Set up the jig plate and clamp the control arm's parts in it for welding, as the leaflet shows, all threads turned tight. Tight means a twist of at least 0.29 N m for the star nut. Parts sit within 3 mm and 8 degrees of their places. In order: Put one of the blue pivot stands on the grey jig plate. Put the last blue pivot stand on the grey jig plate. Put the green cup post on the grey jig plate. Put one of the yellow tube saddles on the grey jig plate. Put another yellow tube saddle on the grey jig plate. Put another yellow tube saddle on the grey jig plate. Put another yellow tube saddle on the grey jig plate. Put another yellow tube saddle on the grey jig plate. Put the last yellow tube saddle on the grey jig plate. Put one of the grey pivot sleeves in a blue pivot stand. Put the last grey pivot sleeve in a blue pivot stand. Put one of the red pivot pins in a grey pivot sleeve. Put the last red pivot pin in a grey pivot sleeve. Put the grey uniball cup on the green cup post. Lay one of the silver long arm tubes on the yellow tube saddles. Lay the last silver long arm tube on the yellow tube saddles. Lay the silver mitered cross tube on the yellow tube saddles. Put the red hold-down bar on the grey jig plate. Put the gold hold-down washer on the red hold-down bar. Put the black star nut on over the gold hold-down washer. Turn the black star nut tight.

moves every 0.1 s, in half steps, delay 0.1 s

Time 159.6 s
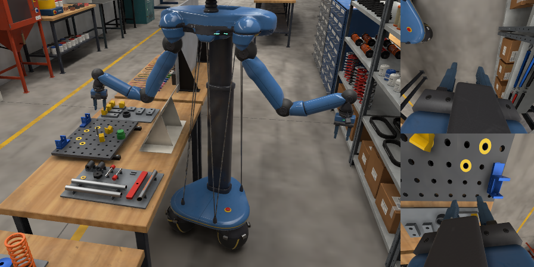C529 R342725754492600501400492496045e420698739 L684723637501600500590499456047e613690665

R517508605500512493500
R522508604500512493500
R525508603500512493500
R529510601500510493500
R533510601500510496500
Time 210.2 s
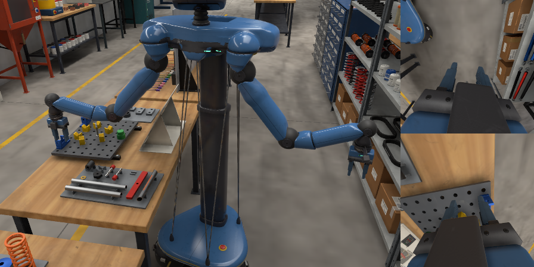C529 R311728657500600500402500521049e389687654 L669723553501600500590499456047e598690583

B518505500
B513504500
B508502500
B504501500
hold
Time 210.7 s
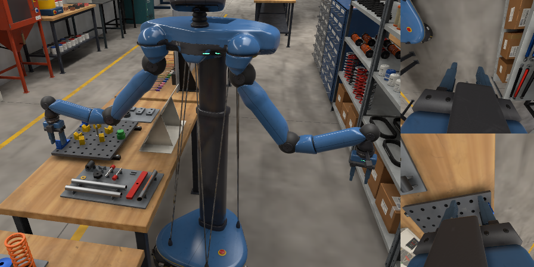C529 R309728650500600500402500521049e387687645 L667724546501600500590499456047e596690574

hold
hold
hold
hold
R514502492
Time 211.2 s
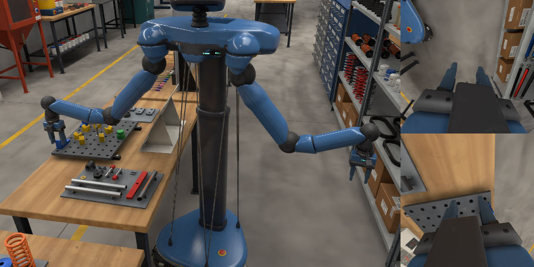C529 R309728650500600500402500521049e387687645 L667723546501600500590499456047e596690574

R534504483
R555506470499502502500
R573506459500502504500
R583508454499502509500
R584508452498502511500
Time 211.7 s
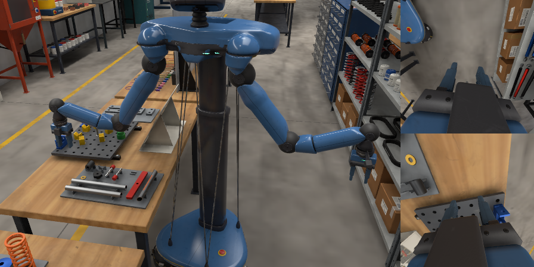C529 R323729642497600500403497522049e398695642 L667723546502600500590498456047e596690574

R583510454498502511500
R581510453498502508500
R581512453497500505500
R579516456
R563526468499502495500
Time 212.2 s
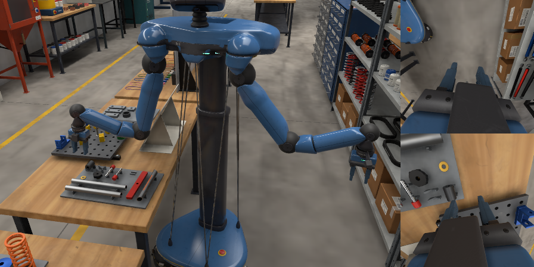C529 R346732629488599499403489523049e423706639 L667723546502600500590498456047e596690574

R540532480500502488500
R521530489502500489500
R506520497501500494500
R500510500
hold
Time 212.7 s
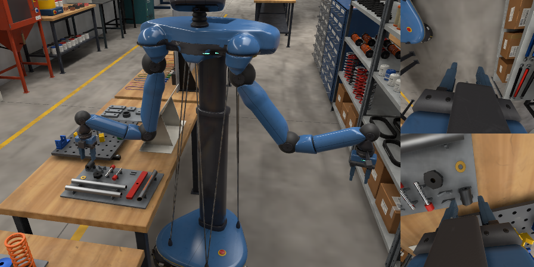C529 R354739625495600499403495524049e431708639 L667723546501600500590499456047e596690574

hold
hold
hold
hold
hold
R503512499500500496500
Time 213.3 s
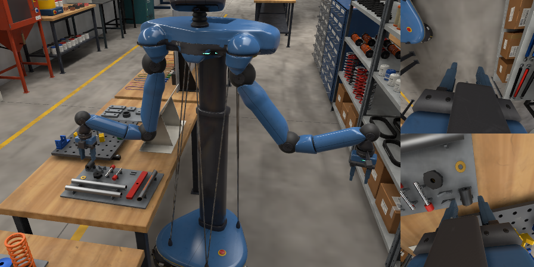C529 R354739625495600499403495524049e431708639 L667723546501600500590499456047e596690574

R503524499501500491500
R501536498501500491500
R500542500
R502532501
R502518501
